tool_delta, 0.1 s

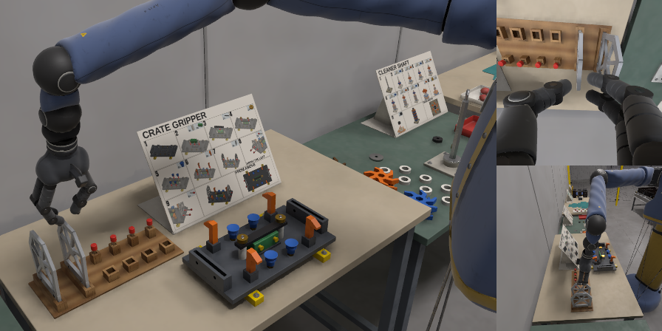R -403 698 992, -16 98 14, -75 -3 -66, 22, tips 0 -23 177, 15 21 178, -15 22 178. Base. Camera 919, 1 50 86, 100 -1 0

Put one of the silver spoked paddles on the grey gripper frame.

R500500501500500500500t500500500i500500500m500500500 B500500500
